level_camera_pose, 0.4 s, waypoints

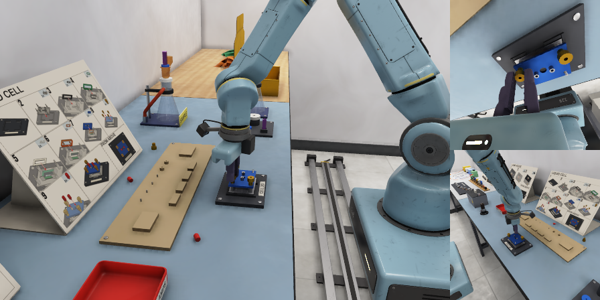R 24 398 784, -1 100 1, 41 0 91, 15. Base. Camera 459, 0 40 92, 100 -1 0
R506600446499600501541500591015 B500500500

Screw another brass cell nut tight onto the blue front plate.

R506600445500600501581500559005
